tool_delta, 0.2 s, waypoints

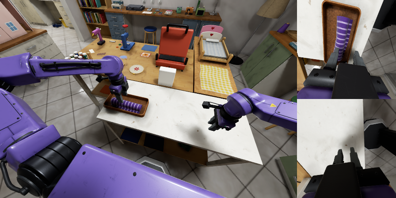R 322 483 193, 0 100 0, -28 0 -96, 24. L -149 453 354, 0 100 0, -28 0 -96, 46. Base. Camera 596, 0 80 60, 100 0 0

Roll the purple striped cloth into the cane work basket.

done
